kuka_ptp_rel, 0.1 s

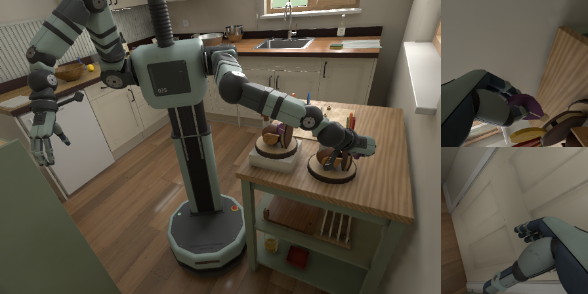R joints 156 -14 -41 128 -42 -1 -11, 453 -295 355, 0 0 -100, 100 0 0, 81, tips 13 -10 103, 18 89 104, 3 90 105, -11 90 102. L joints 90 -2 -70 72 -19 -37 53, 424 602 209, -66 27 -71, -35 -94 -4, 3, tips 13 -29 104, 19 -45 105, 6 -45 105, -9 -36 46. Torso joints 811. Base. Camera 1051 194 699, -84 -3 -55, 3 99 -11

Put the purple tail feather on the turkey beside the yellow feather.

L: PTP_REL {A1 -0.36, A2 0.11, A3 0.12, A4 0.47, A5 0.20, A6 0.74, A7 0.03}
L: GRIP(0.0)
